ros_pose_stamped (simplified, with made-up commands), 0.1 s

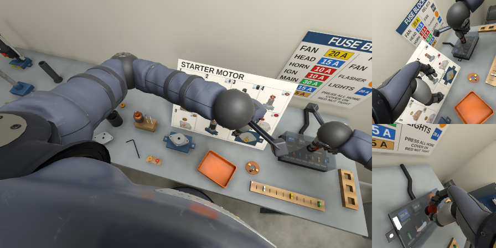R 502 -342 99, 0 0 -100, 61 -79 0, 18, tips 9 29 124, 24 60 124, 6 64 126, -10 40 60, -21 40 54. L 379 -49 254, 0 0 -100, -90 43 0, 44, tips 15 -17 124, 24 -77 125, 6 -77 125, -10 -40 66, -22 -39 60. Base. Head 23 63. Camera 110 25 709, 42 18 -89, 39 -92 0
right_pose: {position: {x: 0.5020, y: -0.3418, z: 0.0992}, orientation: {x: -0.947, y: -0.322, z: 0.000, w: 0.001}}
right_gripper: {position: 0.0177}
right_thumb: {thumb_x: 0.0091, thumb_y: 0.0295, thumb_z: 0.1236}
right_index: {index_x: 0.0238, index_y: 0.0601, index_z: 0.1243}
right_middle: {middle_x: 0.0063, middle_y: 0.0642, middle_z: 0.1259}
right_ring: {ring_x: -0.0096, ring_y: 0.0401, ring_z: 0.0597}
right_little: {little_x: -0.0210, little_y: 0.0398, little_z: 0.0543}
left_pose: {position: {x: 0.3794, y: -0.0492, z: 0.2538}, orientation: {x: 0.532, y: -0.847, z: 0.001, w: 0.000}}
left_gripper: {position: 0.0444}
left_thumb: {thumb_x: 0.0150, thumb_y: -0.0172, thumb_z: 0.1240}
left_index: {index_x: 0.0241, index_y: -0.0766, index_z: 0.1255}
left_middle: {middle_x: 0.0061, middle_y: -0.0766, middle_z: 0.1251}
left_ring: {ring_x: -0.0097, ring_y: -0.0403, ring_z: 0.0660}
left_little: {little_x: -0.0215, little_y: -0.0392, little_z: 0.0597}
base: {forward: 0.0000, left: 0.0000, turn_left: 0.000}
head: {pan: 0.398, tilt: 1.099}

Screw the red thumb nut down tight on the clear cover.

right_pose: {position: {x: 0.4997, y: -0.3430, z: 0.0994}, orientation: {x: -0.972, y: -0.233, z: 0.004, w: -0.002}}
right_gripper: {position: 0.0020}
right_thumb: {thumb_x: 0.0210, thumb_y: 0.0663, thumb_z: 0.1067}
right_index: {index_x: 0.0212, index_y: 0.0464, index_z: 0.1185}
right_middle: {middle_x: 0.0052, middle_y: 0.0438, middle_z: 0.1152}
right_ring: {ring_x: -0.0096, ring_y: 0.0401, ring_z: 0.0585}
right_little: {little_x: -0.0208, little_y: 0.0400, little_z: 0.0529}
left_pose: {position: {x: 0.3783, y: -0.0496, z: 0.2538}, orientation: {x: 0.532, y: -0.847, z: 0.001, w: 0.000}}
left_gripper: {position: 0.0442}
left_thumb: {thumb_x: 0.0151, thumb_y: -0.0181, thumb_z: 0.1241}
left_index: {index_x: 0.0240, index_y: -0.0767, index_z: 0.1255}
left_middle: {middle_x: 0.0060, middle_y: -0.0767, middle_z: 0.1252}
left_ring: {ring_x: -0.0097, ring_y: -0.0401, ring_z: 0.0658}
left_little: {little_x: -0.0215, little_y: -0.0395, little_z: 0.0593}
base: {forward: -0.0001, left: 0.0000, turn_left: -0.001}
head: {pan: 0.397, tilt: 1.099}
